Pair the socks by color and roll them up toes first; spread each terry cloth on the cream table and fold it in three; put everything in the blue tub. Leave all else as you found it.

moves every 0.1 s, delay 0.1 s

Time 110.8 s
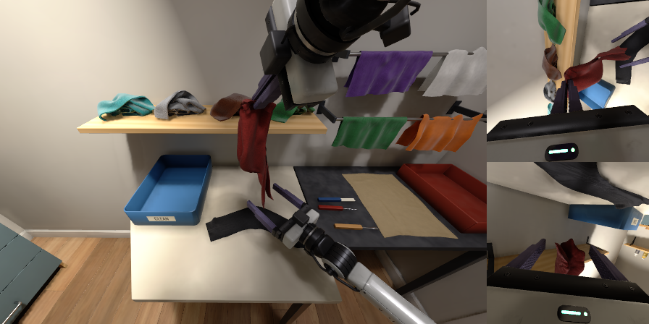C538 R516607345437500578422501437112e603603232 L508528340475564572521577440005e451486279 E500538

hold
hold
hold
hold
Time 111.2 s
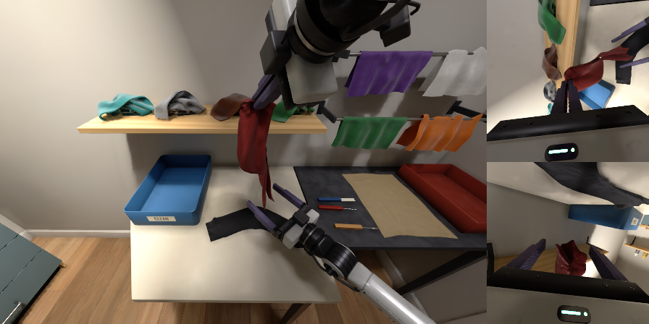C538 R516607345437500578422501437112e603603232 L508528340475564572521577439005e451486279 E500538

hold
hold
hold
hold
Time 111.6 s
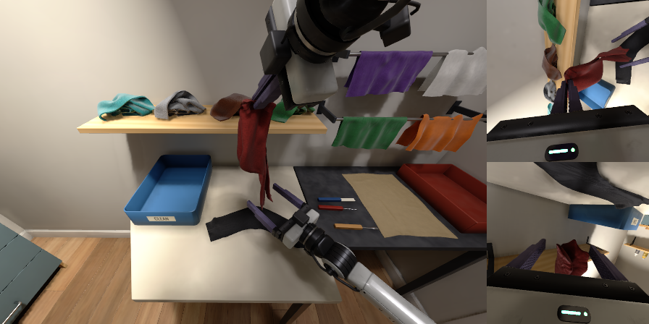C538 R516607345437500578422501437112e603603232 L508528340475564572521577440005e451486279 E500538

hold
hold
R500500500500500500494
hold
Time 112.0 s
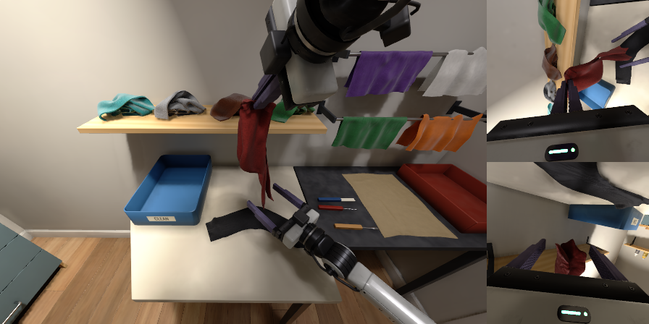C538 R516607345437500578422501437112e603603232 L508528340475564572521577440005e451486279 E500538

R500500500500500500494
R500500500500500500494
hold
hold
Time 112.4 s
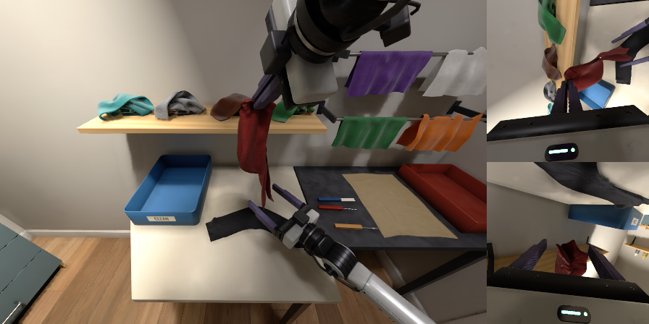C538 R516607345437500578422501437106e603603232 L508528340475564572521577440005e451486279 E500538

hold
R500500500500500500494
hold
R500500500500500500494
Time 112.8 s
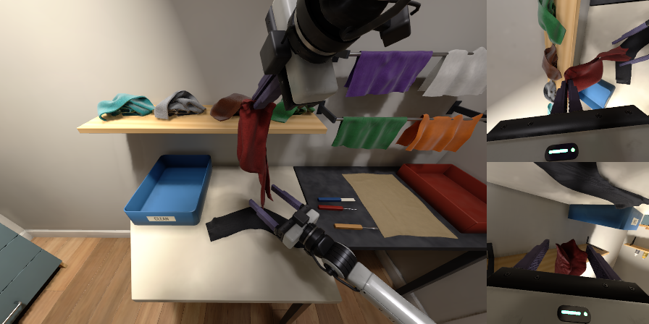C538 R516607345437500578422501437094e603603232 L508528340475564572521577440005e451486279 E500538

hold
R500500500500500500494
hold
R500500500500500500494
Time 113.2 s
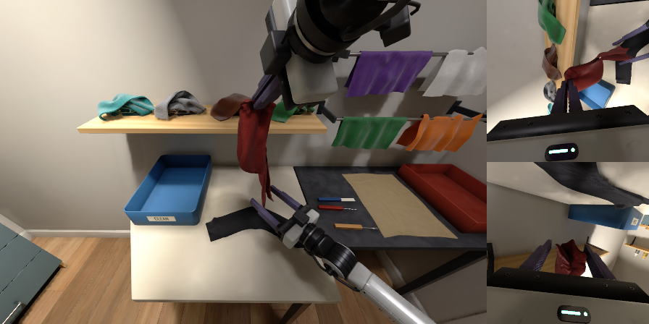C538 R516607345437500578422501437082e603603232 L508528340475564572521577440005e451486279 E500538

hold
R500500500500500500494
hold
R500500500500500500494
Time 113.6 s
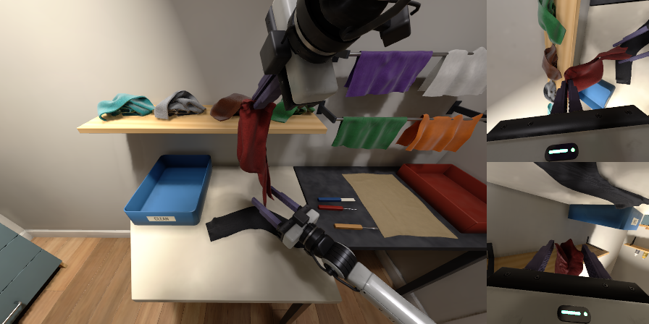C538 R516607345437500578422501437070e603603232 L508528340475564572521577440005e451486279 E500538

hold
R500500500500500500494
hold
R500500500500500500494
